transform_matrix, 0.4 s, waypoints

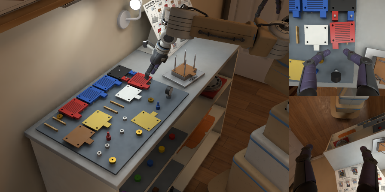R 387 -133 267, 0 0 -100, 0 100 0, 126, tips 0 -74 146, 0 74 147. L 465 460 94, 30 16 -94, 47 -88 0, 34, tips 0 26 146, 0 -25 146. Base. Camera -494 1073 871, 67 -41 -62, -52 -85 0
right matrix: -1.000 0.000 -0.002 0.387 0.000 1.000 -0.002 -0.133 0.002 -0.002 -1.000 0.267; gripper: 0.126; thumb: 0.000 -0.074 0.146; index: 0.000 0.074 0.147
left matrix: 0.826 0.474 0.304 0.465 0.445 -0.880 0.164 0.460 0.345 0.000 -0.939 0.094; gripper: 0.034; thumb: 0.000 0.026 0.146; index: 0.000 -0.025 0.146
base: 0.000 0.000 0.000

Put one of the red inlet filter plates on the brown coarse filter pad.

right matrix: -1.000 0.000 -0.003 0.387 0.000 1.000 -0.001 -0.133 0.003 -0.001 -1.000 0.267
left matrix: 0.822 0.482 0.304 0.471 0.453 -0.876 0.165 0.469 0.346 0.002 -0.938 0.092; gripper: 0.035; index: 0.000 -0.026 0.146
base: 0.000 0.000 -0.001
